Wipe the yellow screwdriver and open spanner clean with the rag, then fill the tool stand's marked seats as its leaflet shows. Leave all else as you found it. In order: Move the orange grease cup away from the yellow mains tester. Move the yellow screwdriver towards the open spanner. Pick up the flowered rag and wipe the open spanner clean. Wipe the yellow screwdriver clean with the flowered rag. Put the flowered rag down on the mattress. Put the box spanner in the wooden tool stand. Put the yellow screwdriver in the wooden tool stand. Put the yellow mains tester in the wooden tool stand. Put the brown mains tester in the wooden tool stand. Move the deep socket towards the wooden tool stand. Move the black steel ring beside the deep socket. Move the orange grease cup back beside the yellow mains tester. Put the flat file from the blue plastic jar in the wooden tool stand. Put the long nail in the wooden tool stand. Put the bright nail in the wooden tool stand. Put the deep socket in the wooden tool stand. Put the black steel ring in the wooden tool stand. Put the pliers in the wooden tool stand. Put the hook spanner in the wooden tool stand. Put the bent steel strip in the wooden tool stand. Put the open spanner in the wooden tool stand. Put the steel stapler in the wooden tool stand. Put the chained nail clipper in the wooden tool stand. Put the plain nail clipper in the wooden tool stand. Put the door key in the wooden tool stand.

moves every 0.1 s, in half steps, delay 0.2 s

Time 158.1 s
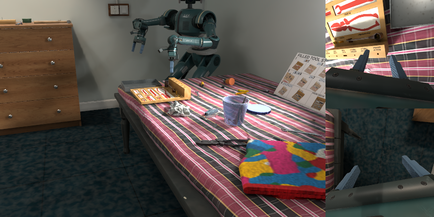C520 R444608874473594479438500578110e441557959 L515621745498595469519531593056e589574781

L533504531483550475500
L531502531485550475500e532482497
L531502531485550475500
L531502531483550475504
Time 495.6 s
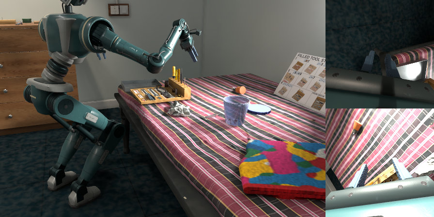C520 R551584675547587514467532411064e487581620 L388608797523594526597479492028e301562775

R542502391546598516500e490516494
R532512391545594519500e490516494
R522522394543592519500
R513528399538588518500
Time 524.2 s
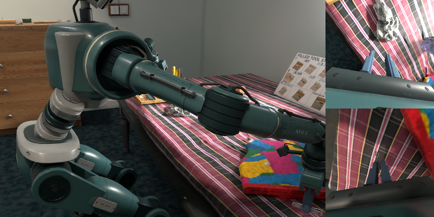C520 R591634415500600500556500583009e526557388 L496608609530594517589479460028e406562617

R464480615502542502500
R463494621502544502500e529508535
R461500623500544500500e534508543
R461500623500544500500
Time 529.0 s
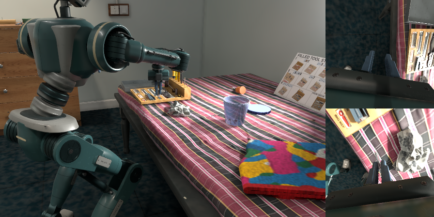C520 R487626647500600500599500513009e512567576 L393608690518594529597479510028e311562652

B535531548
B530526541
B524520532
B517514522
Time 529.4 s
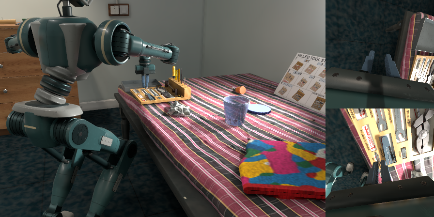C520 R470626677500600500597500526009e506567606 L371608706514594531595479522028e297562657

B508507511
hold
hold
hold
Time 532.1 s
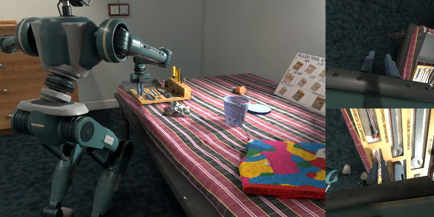C520 R464642687500600500595500532009e498575621 L361608712512594532594479528028e288562660

R500512500500500500510
R500500500500500500509
hold
hold
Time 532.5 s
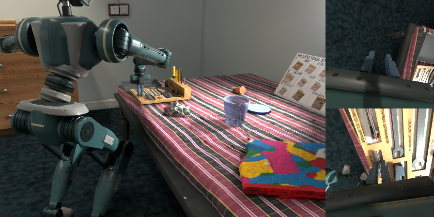C520 R463643687500600500595500532014e498575621 L361608712512594532594479527028e287562660

hold
hold
hold
R501468499
R507438496500500500504
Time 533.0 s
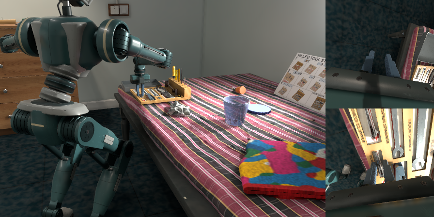C520 R464643687500600500595500532018e498575621 L361608712512594532594479528028e288562660

R538442479496500499500
R573466457489498497508
R595486443484498496500
R605496436484498496505e549480450
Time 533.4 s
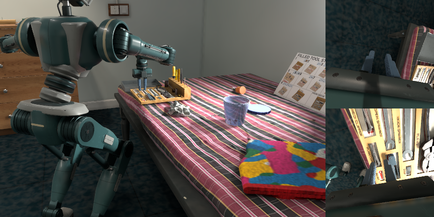C520 R470633683501600498595500532026e502571619 L361608712512594532594479527028e288562660

R611500433486498494500
R612500432485498493506
R610500432483498494500
R611500433483498494505
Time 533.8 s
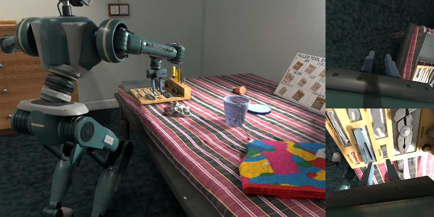C520 R496632667506599485594500534038e515566605 L361608712512594532594479527028e288562660

R611500433483498494500
R611500433485498493505e522484459
R611498433485496493500e519480462
R612498435485496493505e514484466
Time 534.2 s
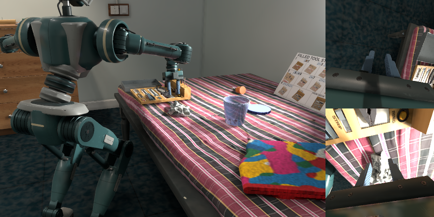C520 R521632653510596474594500535048e521563594 L361608712512594532594479527028e287562660

R612498435485498493500e512490472
R611498433485498493506e509492477
R611500433485498493500
R611504433485498493505
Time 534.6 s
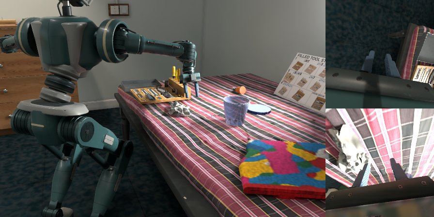C520 R542632640514592464593500537057e523561589 L361608712512594532594479528028e288562660

R607518434485498493500
R597528441486498494500
R560520467490498496500
R518508490497498497500
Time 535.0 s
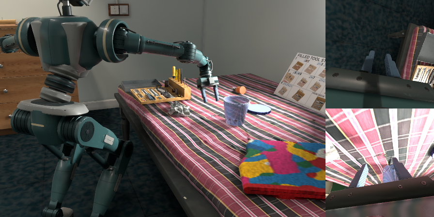C520 R566634625519587454592501538064e524562587 L361608712512594532594479527028e288562660

hold
hold
hold
hold
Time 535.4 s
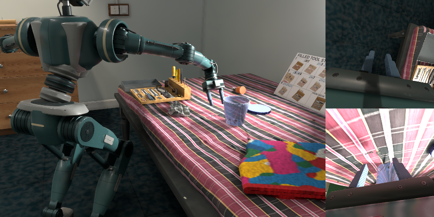C520 R571636622520585452592500539064e523564589 L361608712512594532594479528028e288562660

hold
R500500503
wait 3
R503510489500498500484
R509520477500496500467
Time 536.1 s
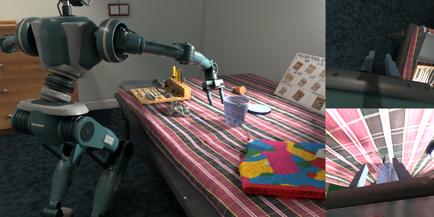C520 R571636623520585452592500539064e523564589 L361608712512594532594479527028e288562660

R509526472500496500500
R507526473500496500472
R506524480500496500500
R503524489
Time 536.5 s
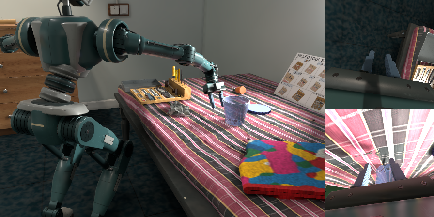C520 R573640618522585452591500541040e523565586 L361608712512594532594479527028e288562660

R503526494500498500500
R501524499
R500514500
R499504501
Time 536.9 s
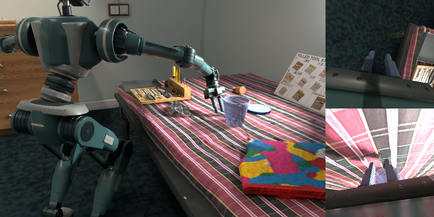C520 R573646616522585453590500543026e522568586 L361608712512594532594479528028e288562660

hold
hold
R500502500
R500508500
R500512500
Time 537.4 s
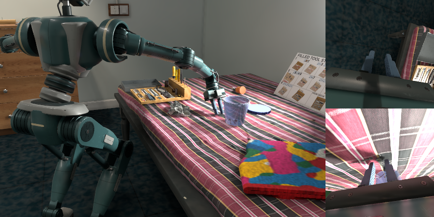C520 R573647616522585453590500543026e522568586 L361608712512594532594479528028e288562660

R500512500
R500500500
hold
hold
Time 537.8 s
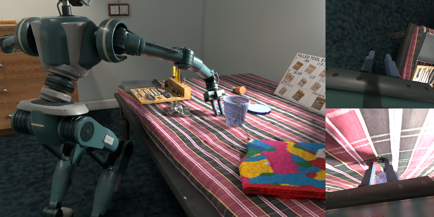C520 R573648616523585453590500543025e522569587 L361608712512594532594479528028e288562660

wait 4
R500502500500500500474
hold
hold
hold
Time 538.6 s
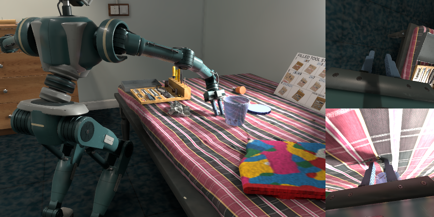C520 R574648616523585453590500543021e522569587 L361608712512594532594479528028e288562660

hold
hold
R499470499
R494440500
R473428512500502500500
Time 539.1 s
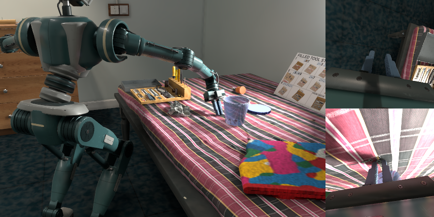C520 R573648616523585453590500543012e522569587 L361608712512594532594479528028e288562660

R445434529500504500500
R420452542500504500500
R405472549500504500500
R398488553499504501500
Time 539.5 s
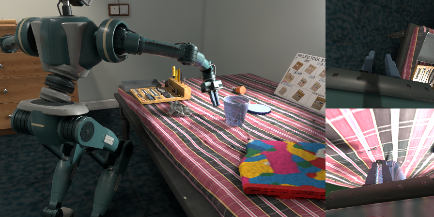C520 R567634619523585453590500543012e525562581 L361608712512594532594479528028e288562660

R395496556499504501500e491502537
R393502554499504501500
R393500554501504501500
R393502554501504501500
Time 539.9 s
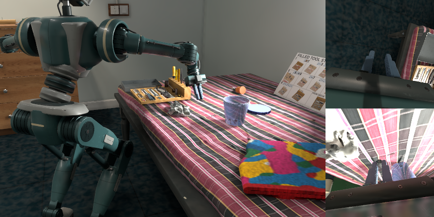C520 R545631630521585452592499540012e524562585 L361608712512594532594479528028e288562660

R393502554499504501500
R393500554499504501500e470510566
R395500556500504500500e467494569
R395500556500504500500e461484575
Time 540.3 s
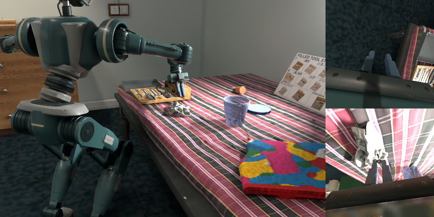C520 R522631642520585452593500538012e520565596 L361608712512594532594479528028e288562660

R395500556501504501500e456486575
R396500554501504501500e448490573
R395500553500504500500e441502566
R393500554500504500500e431496570
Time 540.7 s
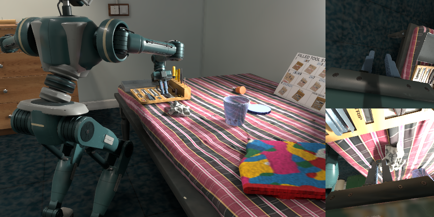C520 R495631655518585451594500535012e508563616 L361608712512594532594479528028e288562660

R399504551e427494566
R429518539501502501500
R460534519501502501500
R484526507
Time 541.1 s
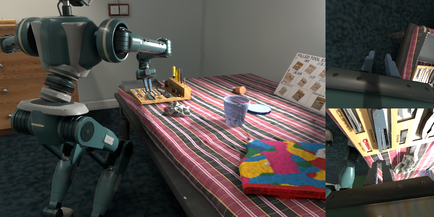C520 R473631667517585450595500533012e493563630 L361608712512594532594479528028e288562660

hold
R500502500
hold
hold
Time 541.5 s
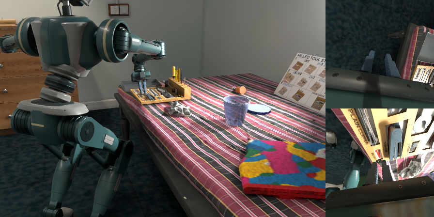C520 R470635668517585451595500532012e491566631 L361608712512594532594479527028e288562660

hold
hold
R501498499
hold
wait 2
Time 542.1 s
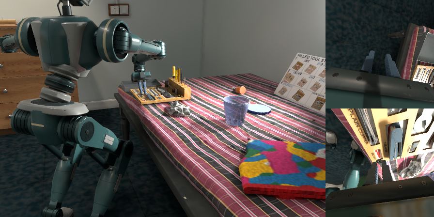C520 R470635668516585451595500532012e491565630 L361608712512594532594479528028e288562660

R500516503
R500530503500502497500
R500528500
R500518500
R500512500
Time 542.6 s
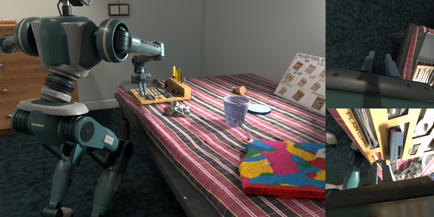C520 R470639668517585450595499531012e489567631 L361608712512594532594479528028e288562660

hold
hold
hold
R500502500
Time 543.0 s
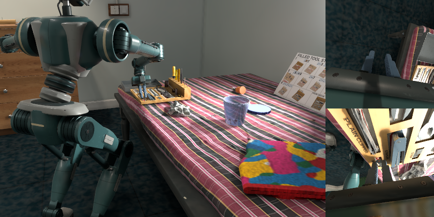C520 R470642668517585451595499531012e488569631 L361608712512594532594479528028e288562660

R500506500
R500510500
R500512500
R500500500
hold
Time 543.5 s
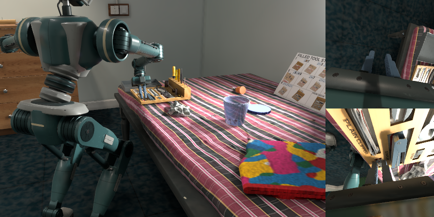C520 R470642668517585450595499531012e488569631 L361608712512594532594479527028e288562660

hold
hold
hold
hold
R500500500500500500510
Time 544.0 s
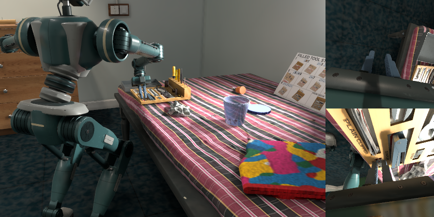C520 R470642668517585451595499531012e488569631 L361608712512594532594479528028e288562660

R500500500500500500509
hold
hold
hold
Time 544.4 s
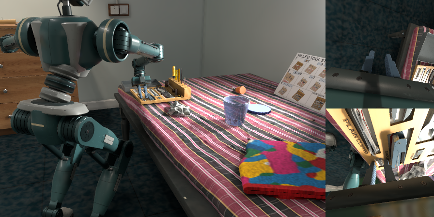C520 R470642668517585451595499531021e488569631 L361608712512594532594479527028e288562660

hold
R497478511
R493452518500500500503
R489430517500500500503
R483418506500500500515e511450506
R472414480e524428502
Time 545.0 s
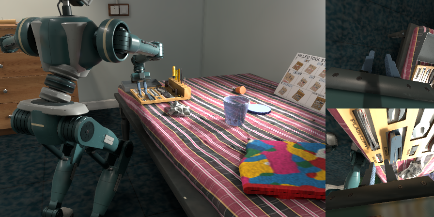C520 R469635671517585451595499531024e488567632 L361608712512594532594479528028e288562660

R461416452500500500522e533418493
R455420437e530416490
R452420435499502501522e523424486
R450420435e513426487
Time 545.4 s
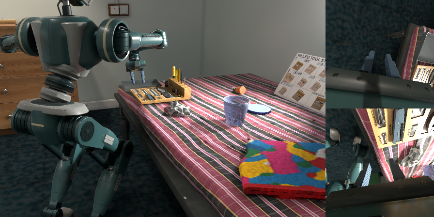C520 R461614663518586452595498531055e494548631 L361608712512594532594479528028e288562660

R454426439e504432490
R472454460e501462493
Re503494497
hold
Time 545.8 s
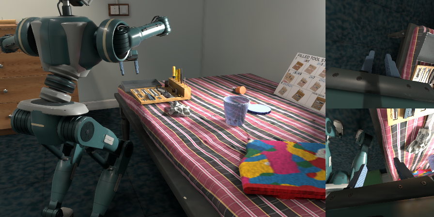C520 R452600651517586452595498531070e496535629 L361608712512594532594479528028e288562660

hold
hold
hold
hold
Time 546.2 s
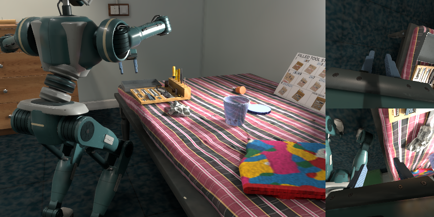C520 R452600651517586451595499531070e496535629 L361608712512594532594479528028e288562660

hold
hold
hold
hold
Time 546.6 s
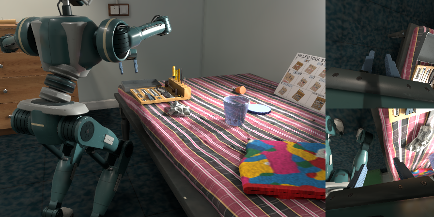C520 R452600651517585451595499531070e496535629 L361608712512594532594479528028e288562660

hold
hold
hold
hold
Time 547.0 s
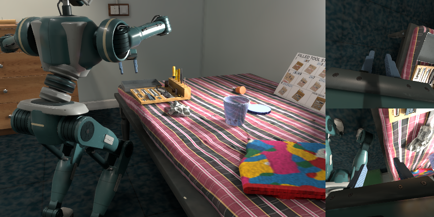C520 R452600651517585451595499531070e496535629 L361608712512594532594479528028e288562660

done
